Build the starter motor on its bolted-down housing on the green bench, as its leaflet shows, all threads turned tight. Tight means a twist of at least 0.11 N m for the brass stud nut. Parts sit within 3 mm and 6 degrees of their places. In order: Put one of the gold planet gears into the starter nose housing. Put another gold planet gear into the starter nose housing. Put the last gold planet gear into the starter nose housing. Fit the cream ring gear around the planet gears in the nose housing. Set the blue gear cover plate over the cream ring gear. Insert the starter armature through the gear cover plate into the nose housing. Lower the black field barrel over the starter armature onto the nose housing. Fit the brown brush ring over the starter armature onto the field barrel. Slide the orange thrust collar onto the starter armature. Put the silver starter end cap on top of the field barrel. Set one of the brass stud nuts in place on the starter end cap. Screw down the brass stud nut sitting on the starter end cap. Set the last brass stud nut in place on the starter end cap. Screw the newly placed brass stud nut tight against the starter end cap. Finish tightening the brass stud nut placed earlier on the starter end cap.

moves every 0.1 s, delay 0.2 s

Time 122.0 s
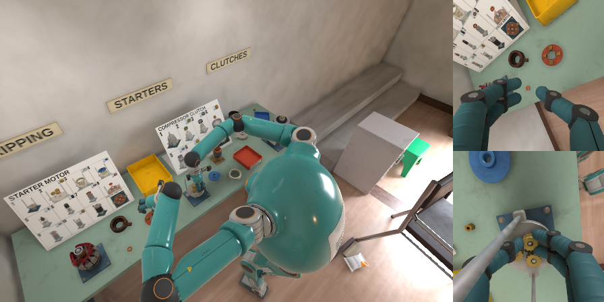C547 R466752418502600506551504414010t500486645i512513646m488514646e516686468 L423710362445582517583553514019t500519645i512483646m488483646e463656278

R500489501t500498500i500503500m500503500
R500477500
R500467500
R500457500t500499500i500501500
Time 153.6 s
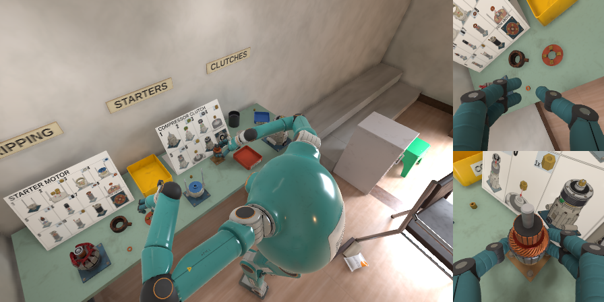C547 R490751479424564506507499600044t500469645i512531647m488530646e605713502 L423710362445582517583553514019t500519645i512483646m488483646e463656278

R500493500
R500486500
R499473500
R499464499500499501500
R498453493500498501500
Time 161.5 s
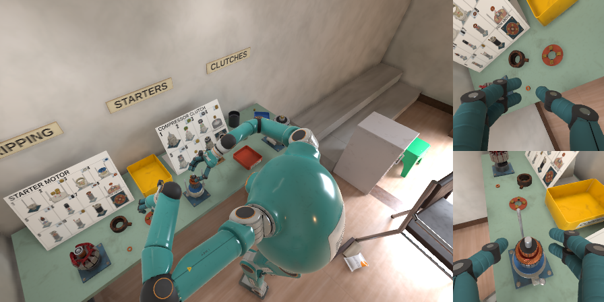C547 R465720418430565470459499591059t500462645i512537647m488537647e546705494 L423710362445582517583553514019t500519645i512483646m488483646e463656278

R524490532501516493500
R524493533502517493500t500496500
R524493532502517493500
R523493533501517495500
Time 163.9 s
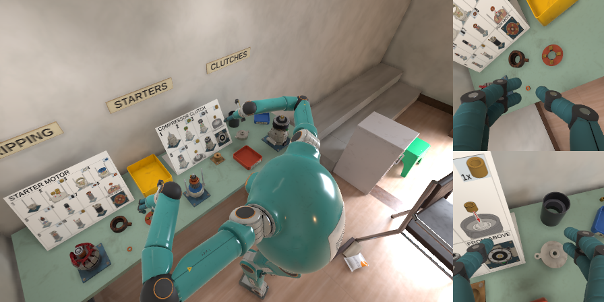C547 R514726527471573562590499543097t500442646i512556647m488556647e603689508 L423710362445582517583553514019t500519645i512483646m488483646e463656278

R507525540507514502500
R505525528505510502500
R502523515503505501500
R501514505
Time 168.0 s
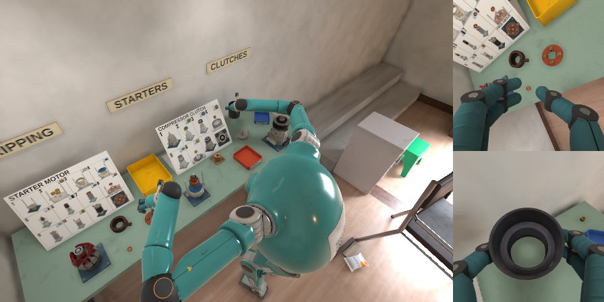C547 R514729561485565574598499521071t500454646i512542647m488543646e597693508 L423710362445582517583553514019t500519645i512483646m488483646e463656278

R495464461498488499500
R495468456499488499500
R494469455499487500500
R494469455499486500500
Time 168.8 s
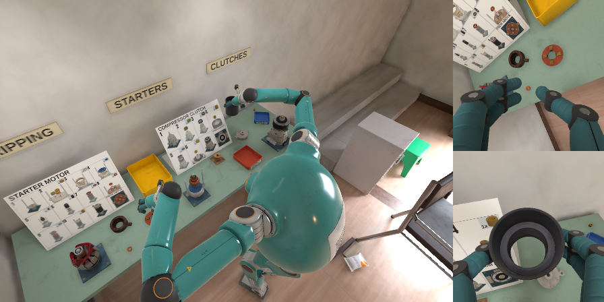C547 R509701526461568562584499554071t500454646i512542647m488543646e603678508 L423710362445582517583553514019t500519645i512483646m488483646e463656278

R491477452500485500500
R489480451500484500500
R488484450499483500500
R486487450499483499500
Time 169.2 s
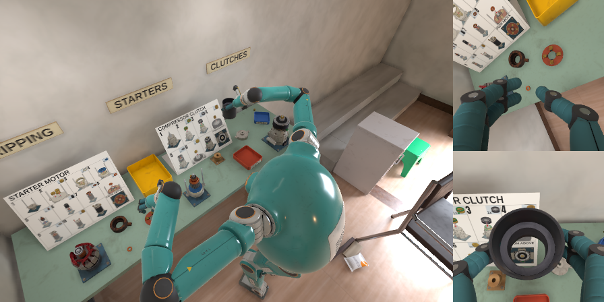C547 R505691505447567552569498572071t500454646i512542647m488543646e598675509 L423710362445582517583553514019t500519645i512483646m488483646e463656278

R485490450499483499500
R484494450499482500500
R484497450499481501500
R483499451500482501500
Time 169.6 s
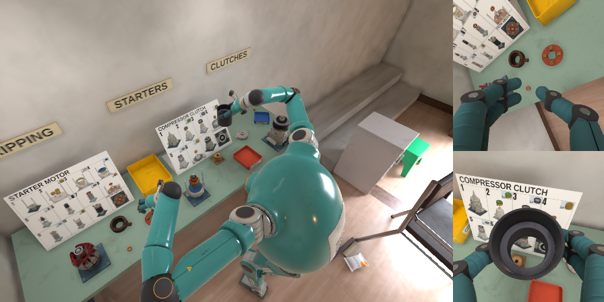C547 R498687483436568536548498588071t500454646i512542647m488543646e585676509 L423710362445582517583553514019t500519645i512483646m488483646e463656278

R482500451500482501500
R480501452500481500500
R479503453500481500500
R478505454500481501500
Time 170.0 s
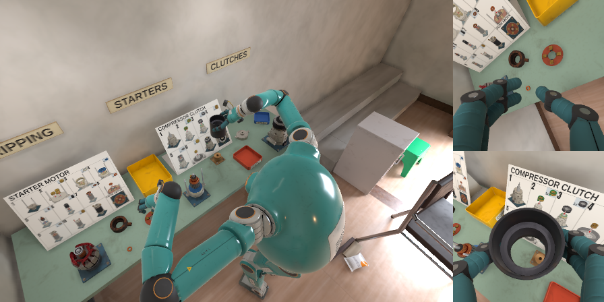C547 R490688461428568517522499598071t500454646i512542647m488543646e570679508 L423710362445582517583553514019t500519645i512483646m488483646e463656278

R477506455499481501500
R476507457499481500500
R475508459500481500500
R474510460500482501500
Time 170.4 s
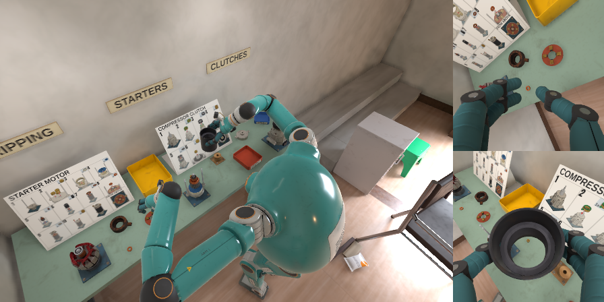C547 R479692441426567496493499600071t500454646i512542647m488543646e555684503 L423710362445582517583553514019t500519645i512483646m488483646e463656278

R474511461499482501500
R476512462499482502500
R478514466499484503500
R486516478499490502500
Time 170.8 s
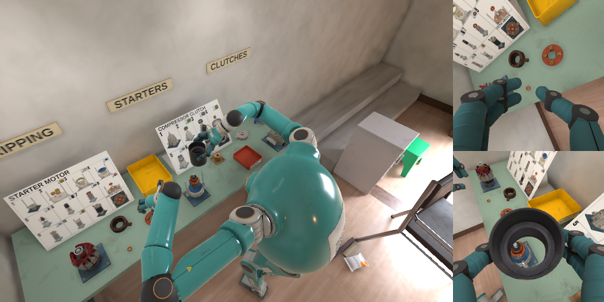C547 R467697424429566475466499594071t500454646i512542647m488543646e543690496 L423710362445582517583553514019t500519645i512483646m488483646e463656278

R494516490499495501500
R499509497499498501500
hold
hold
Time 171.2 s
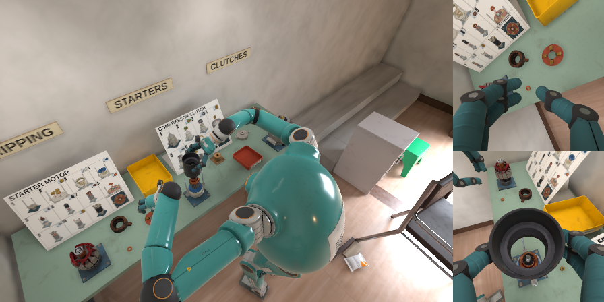C547 R463704417431564467457499590071t500454646i512542647m488543646e541696493 L423710362445582517584553514019t500519645i512483646m488483646e463656278

hold
R501506500501500499500
R501516500501500498500
R500527500
R500533500
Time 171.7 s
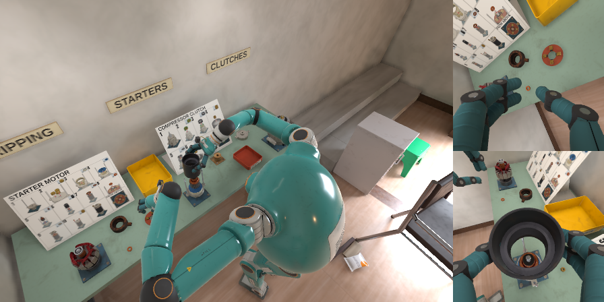C547 R463706417431565468457499590071t500454646i512542647m488543646e541697493 L423710362445582517583553514019t500519645i512483646m488483646e463656278

R501536500
R501532500
R501525500
R501516500
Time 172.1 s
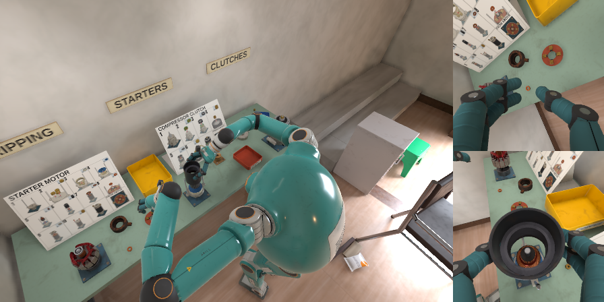C547 R463721417432566468457500590071t500454646i512542647m488543646e545707493 L423710362445582517584553514019t500519645i512483646m488483646e463656278

R501507500
hold
hold
hold
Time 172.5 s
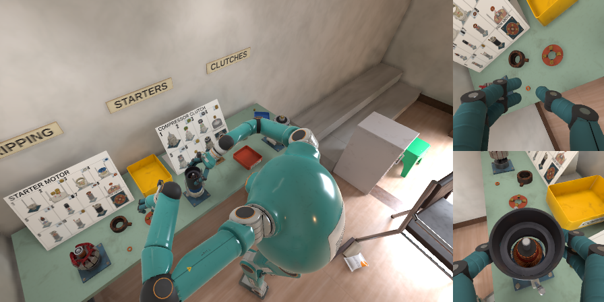C547 R463728417432565468457500590071t500454646i512542647m488543646e547710492 L423710362445582517584553514019t500519645i512483646m488483646e463656278

hold
R501498500
R502499500501500500500
R502500500
R501501500
R501503500
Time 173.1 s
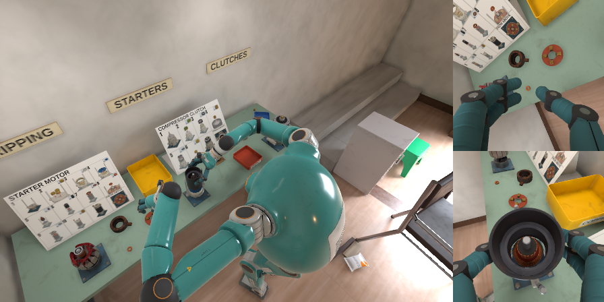C547 R463728417432566468457499590071t500454646i512542647m488543646e547710492 L423710362445582517584553514019t500519645i512483646m488483646e463656278

R501504500
R501503500
R500503500
R501504500
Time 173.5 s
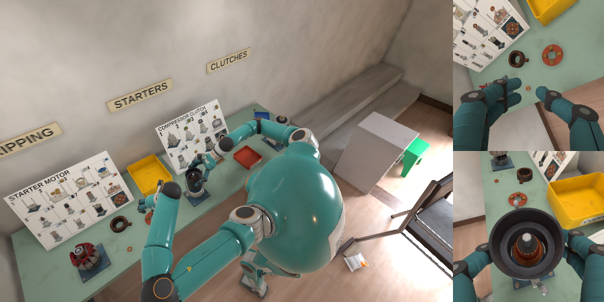C547 R463730417432566468457499590071t500454646i512542647m488543646e547712492 L423710362445582517584553514019t500519645i512483646m488483646e463656278

R501504500
R501504500
R501503500
R501503500
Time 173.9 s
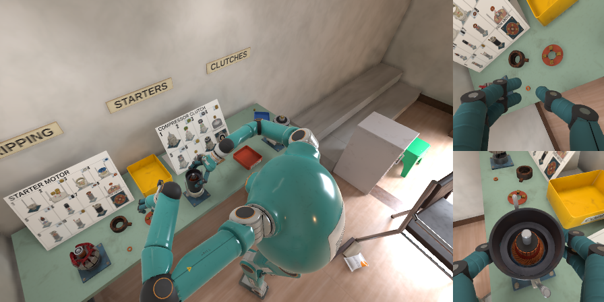C547 R463733417432566468457499590071t500454646i512542647m488543646e548713492 L423710362445582517584553514019t500519645i512483646m488483646e463656278

R500503500
R501504500
R501504500
R501503500
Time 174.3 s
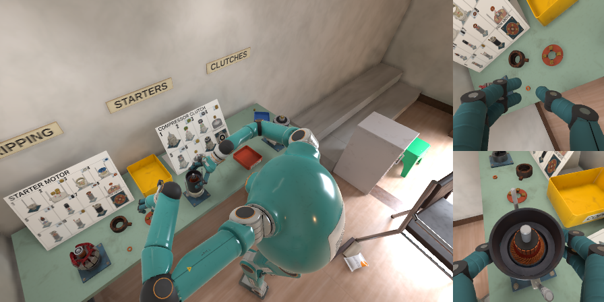C547 R463735417432566468457499590071t500454646i512542647m488543646e549715491 L423710362445582517584553514019t500519645i512483646m488483646e463656278

R501503500
R501503500
R501504500
R501503500
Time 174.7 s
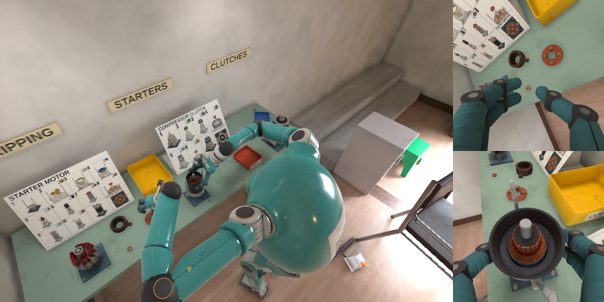C547 R463738417432566468457499590071t500454646i512542647m488543646e550716491 L423710362445582517584553514019t500519645i512483646m488483646e463656278

R501503500
R501503500
R501502500
hold
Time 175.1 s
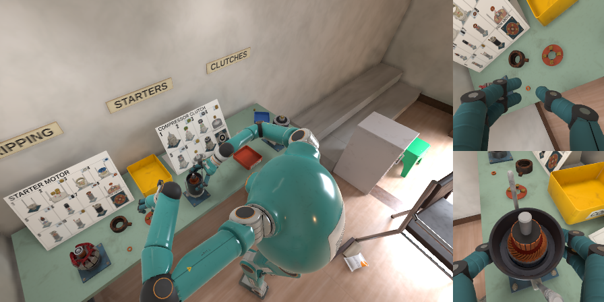C547 R463740417432566468457499590071t500454646i512542647m488543646e550717491 L423710362445582517584553514019t500519645i512483646m488483646e463656278

hold
R501498500
hold
hold
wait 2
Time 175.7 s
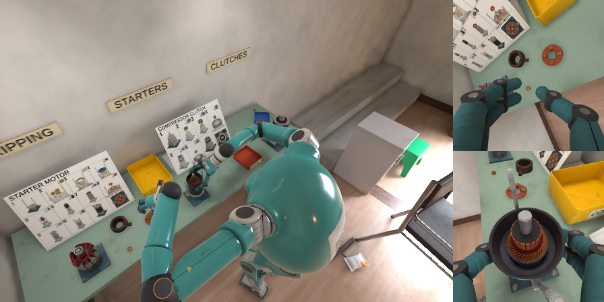C547 R463740417432566468457499590071t500454646i512542647m488543646e550717491 L423710362445582517584553514019t500519645i512483646m488483646e463656278

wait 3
R500501500t500521498i500484498m500482498 L497507504499500497500t500505500i500495500m500494500
Rt500506500i500495500m500495500 L493516509498500493500t500514500i500486500m500486500
R500496500t500499500i500501500m500501500 L489525515497500489500t500521500i500479500m500478500
R500488500t500498500i500502500m500502500 L485532520496499486500t500525500i500474500m500474500
R500477500t500497500i500503500m500503500 L484536522495499484500t500519500i500480500m500480500
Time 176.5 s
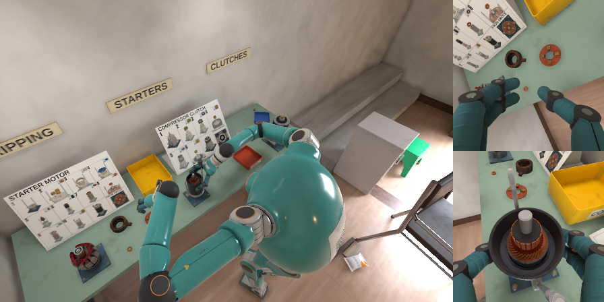C547 R463740417432566468457499590073t500453646i512543647m488544647e550717491 L421715364451586515587547513035t500527646i512474647m488475646e457661283

R501469501t500496500i500505500m500505500 L484537522495499483500
R501460502500501499500t500495500i500506500m500506500 L483537522495499484500
R503453505501502499500t500499500m500504500 L483537522494499484500t500502500
R510457515502504498500 L484538522495499485500
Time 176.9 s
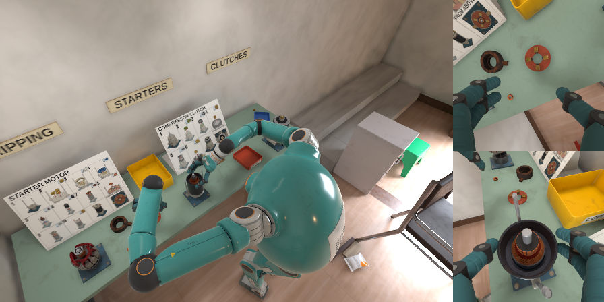C547 R463729417432566468457499590081t500449646i512547647m488548647e546709492 L415731374474596507596525511080t500549646i512452647m488452646e445672299

R519465527504507496500 L486537519495499487500
R524473535505510496500 L491532513496499491500
R526480539506511496500 L495523507499499496500
R527482540506511496500 L498513501
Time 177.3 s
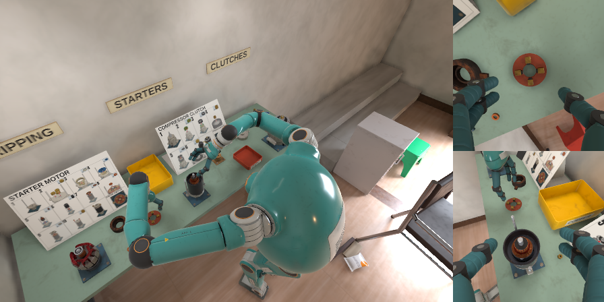C547 R469711426432570477465496593085t500448646i512550647m488550647e548696498 L409748383495600498599505511082t500550646i512451647m488451646e439683315

R527482540506512496500
R527482540507512497500
R527483540507512498500
R527483540506512498500
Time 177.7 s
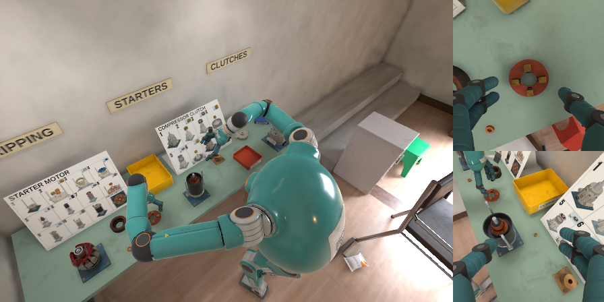C547 R481704443434575495481489598085t500448646i512550647m488550647e560686505 L408753383497600498599503511082t500550646i512451647m488451646e439685316

R527483541506512498500
R527483540507512499500
R527483540507512500500
R527483540507512501500
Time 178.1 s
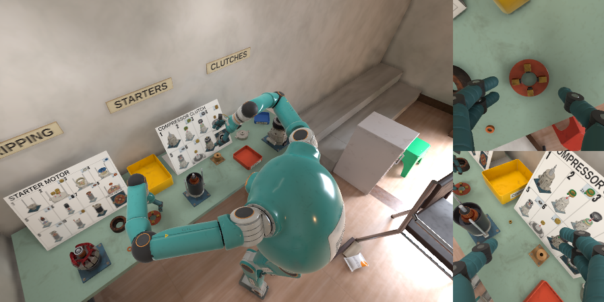C547 R493696462436576515498480598085t500448646i512550647m488550647e575677509 L408752383497600498599503511082t500550646i512451647m488451646e439685316

R527483540507512501500
R527483540507512501500
R525484538507511502500
R520487530506509502500
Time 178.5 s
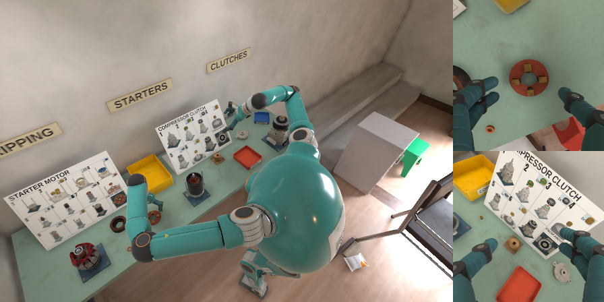C547 R506689479440572534516470594085t500448646i512550647m488550647e594670508 L408752383497600498599503511082t500550646i512451647m488451646e439685316

R515491521504506501500e528485492
R507495511502503501500
R502498504
hold
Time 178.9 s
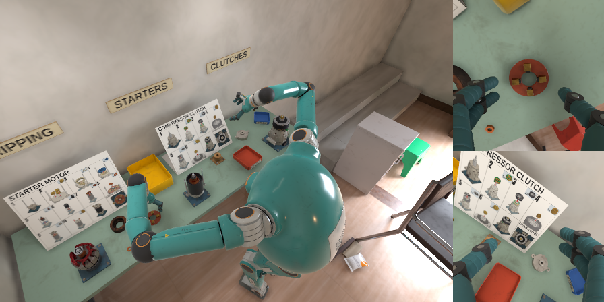C547 R514684491443568546528463589085t500448646i512550647m488550647e607664505 L408752383497600498599503512082t500550646i512451647m488451646e439685316

hold
hold
hold
L499508501
L499517501
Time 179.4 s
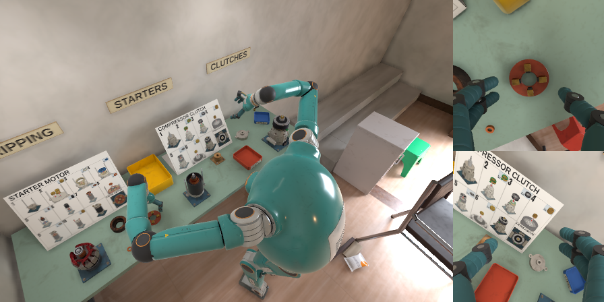C547 R514684492443568546528463589085t500448646i512550647m488550647e607664505 L408752383497600498599503511082t500550646i512451647m488451646e439685316

L500524500
L500524500500499500500
L500520500
L500513501
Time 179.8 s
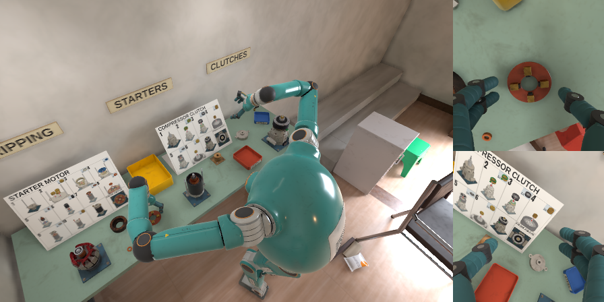C547 R514684492443568546528463589085t500448646i512550647m488550647e607664505 L408760383497600497599503511082t500550646i512451647m488451646e439689317

L500507500
hold
hold
Lt500495500i500504500m500505500
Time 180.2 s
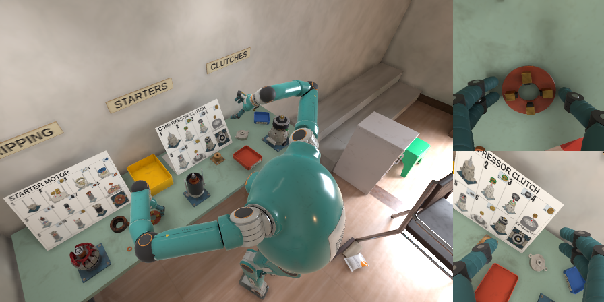C547 R514684492443568546528463589085t500448646i512550647m488550647e607664505 L408765383497600497599503512082t500550646i512451647m488451646e440691318

Lt500487500i500512500m500513500
hold
Lt500502500i500505500m500505500
Lt500508500i500505500m500499500
Lt500497500i500502500m500503500
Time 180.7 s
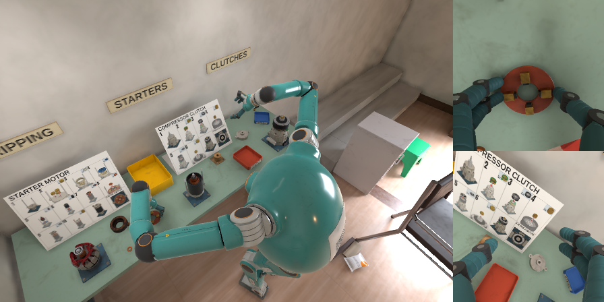C547 R514684492443568546528463589085t500448646i512550647m488550647e607664505 L408765383497600498599503512063t500541646i512461647m488460646e440691318

Lt500490499i500504499m500505500
Lt500489499
Li500503500m500505500
Lt500493499i500506499m500507499
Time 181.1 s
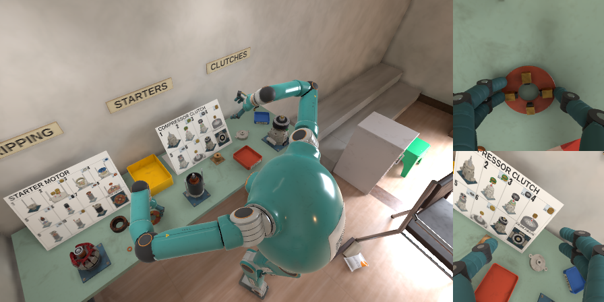C547 R514684492443568546528463589085t500448646i512550647m488550647e607664505 L408765383497600498599503512061t500540646i512463646m488461647e440691318

Lt500492499m500508499
Lt500491499i500507499m500509499
Lt500489499i500508499m500509499
L500499500
L500494500
L500488500e498490500
L501479501
L503472502501501501500
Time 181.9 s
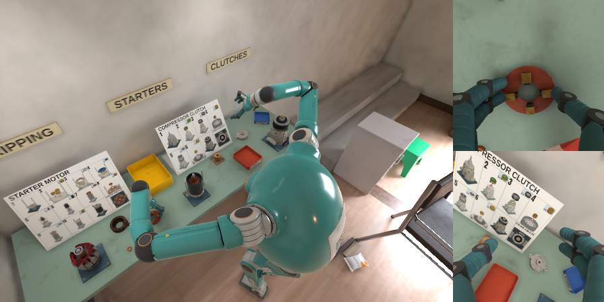C547 R514684492443568546528463589085t500448646i512550647m488550647e607664505 L408763383497600498599503512060t500539645i512463646m488461646e439689318

L508463506502502503500
L514457509503503504500
L518455511503504505500
L521456512504504505500
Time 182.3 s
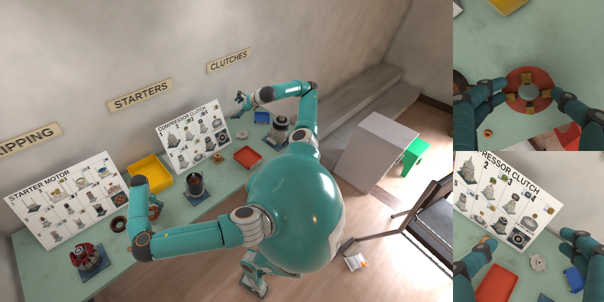C547 R514684492443568546528463589085t500448646i512550647m488550647e607664505 L411750385494600500599506510060t500539645i512463646m488461646e439681315

L522457514504504505500
L521457514504504506500
L522458514504504506500
L523459515504505506500
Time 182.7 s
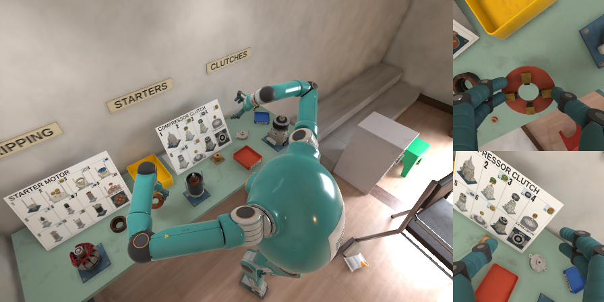C547 R514684492443568546528463589085t500448646i512550647m488550647e607664505 L421728392484598508599515504060t500539645i512464646m488461646e440674313

L525461517504505505500
L528465519503506504500
L533478522500507501500
L538491527497508497500e495495533
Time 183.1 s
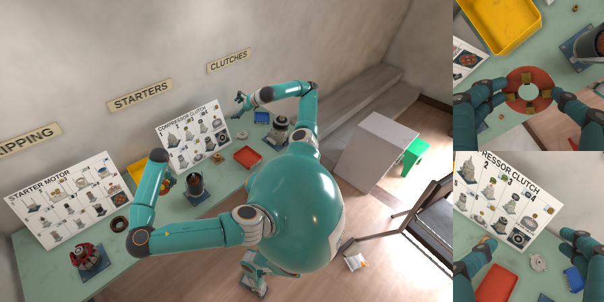C547 R514684492443568546528463589085t500448646i512550647m488550647e607664505 L430712398478596515597523499060t500539645i512464646m488461646e440668317

L540499529493508493500e496496544
L540501529491508491500
L537504528490508490500
L533507524491507491500
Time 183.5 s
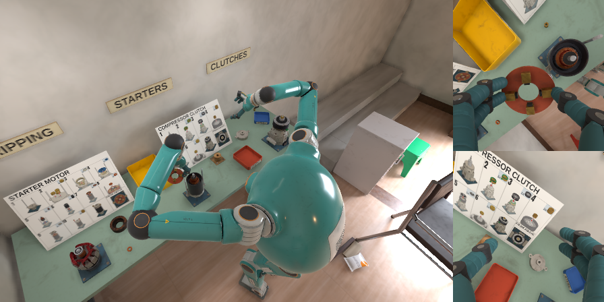C547 R514684492443568546528463589085t500448646i512550647m488550647e607664505 L449709411487599509598515484060t500539645i512464646m488461646e439666335

L523511516494505494500
L512514508497503497500
L504510503
hold
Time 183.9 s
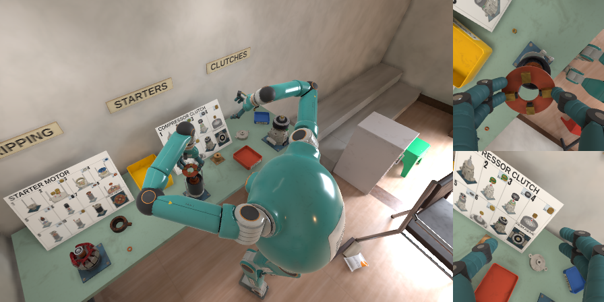C547 R514684492443568546528463589085t500448646i512550647m488550647e607664505 L460713419496600499597504476060t500539645i512464646m488461646e440668349

hold
hold
L500509500501500500500
L500519500
L500522499
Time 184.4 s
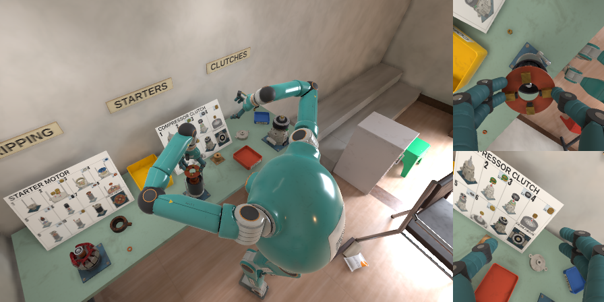C547 R514684492443568546528463589085t500448646i512550647m488550647e607664505 L460714419496600500597504476060t500539645i512464646m488461646e440670349

L500518500
L500510500
L500503500
hold
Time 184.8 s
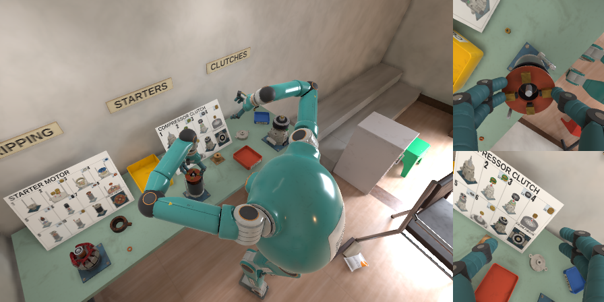C547 R514684492443568546528463589085t500448646i512550647m488550647e607664505 L460723419496600500597504476060t500539645i512464646m488461646e439674348

hold
L500500500500500499500
L500501500
L500503500
L500504500
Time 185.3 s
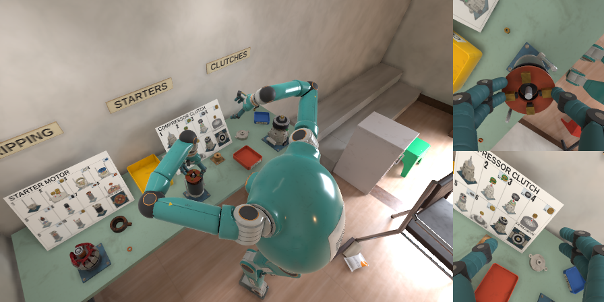C547 R514684492443568546528463589085t500448646i512550647m488550647e607664505 L460723419497600500597503475060t500539645i512464646m488461646e439674348

L500505500
L500505500
L500505500
L500505500
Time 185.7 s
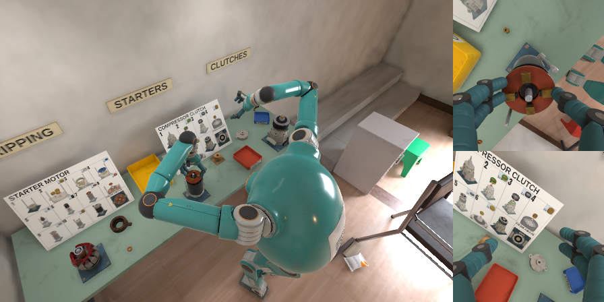C547 R514684492443568546528463589085t500448646i512550647m488550647e607664505 L460725419497600500597503475060t500539645i512464646m488461646e439675348

L500505500
L500504500
L500504500
L500505500
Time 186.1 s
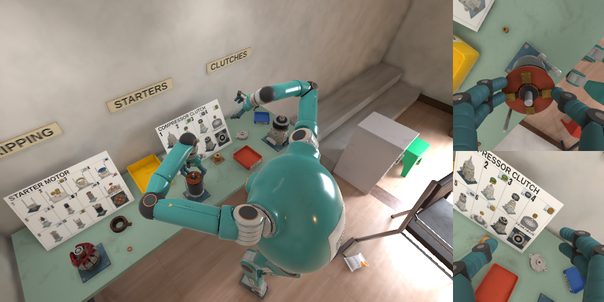C547 R514684492443568546528463589085t500448646i512550647m488550647e607664505 L460728419497600500597503475060t500539645i512464646m488461646e439676348

L500504500
hold
hold
L500500500
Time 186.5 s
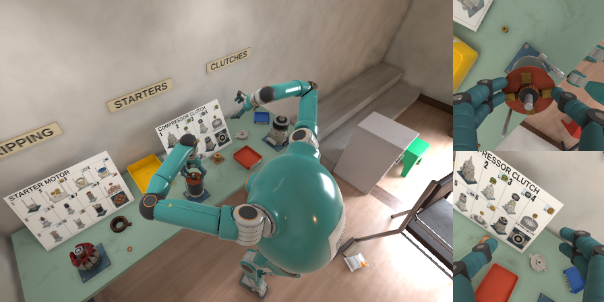C547 R514684492443568546528463589085t500448646i512550647m488550647e607664505 L460729419497600500597503475060t500539645i512464646m488461646e439677348

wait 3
Lt500494499i500505499m500506499
L500501500t500499500i500501500m500501500
L500502500t500501500i500499500m500499500
Lt500503500i500497500m500497500
Lt500504500i500495500m500496500
Lm500496500
Lt500503500m500496500
Lt500503500
